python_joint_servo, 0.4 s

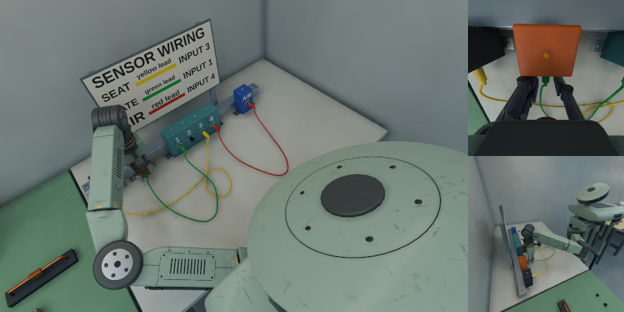R joints -61 106 74 89 74 106 147, 731 132 63, 0 0 -100, 3 -100 0, 28. Torso joints 556. Base. Camera 113 155 771, 52 -32 -79, -62 -78 -9
arm.servo_j([-1.069, 1.843, 1.287, 1.550, 1.297, 1.848, 2.557])
arm.gripper.move(0.028)
torso.move(0.556)
base.move(0.000, 0.000, 0.000)

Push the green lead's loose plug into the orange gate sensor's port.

arm.servo_j([-1.167, 1.905, 1.167, 1.637, 1.185, 1.926, 2.506])
arm.gripper.move(0.069)
